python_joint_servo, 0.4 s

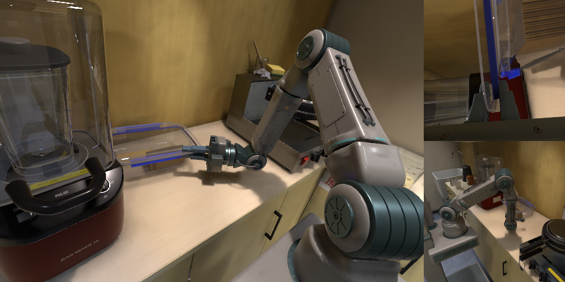R joints 38 55 13 124 96 78 -89, 534 16 96, 59 81 -1, -1 -1 -100, 11. Torso joints 502. Camera 60 392 504, 60 -62 -51, -64 -75 16
arm.servo_j([0.664, 0.955, 0.235, 2.170, 1.673, 1.367, -1.558])
arm.gripper.move(0.011)
torso.move(0.502)

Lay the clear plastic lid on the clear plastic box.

arm.servo_j([0.663, 0.956, 0.234, 2.170, 1.673, 1.367, -1.559])
arm.gripper.move(0.025)
